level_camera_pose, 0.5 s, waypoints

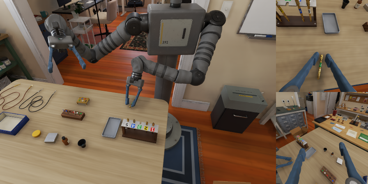R -320 357 557, 36 49 -79, -83 -22 -51, 124. L -57 663 619, -23 84 -49, -90 0 43, 24. Camera 692, -1 68 74, 100 1 0
R420589389536549421417478449124 L486666405477584451410500543024

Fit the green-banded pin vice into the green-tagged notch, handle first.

L485669403476584451410500543014
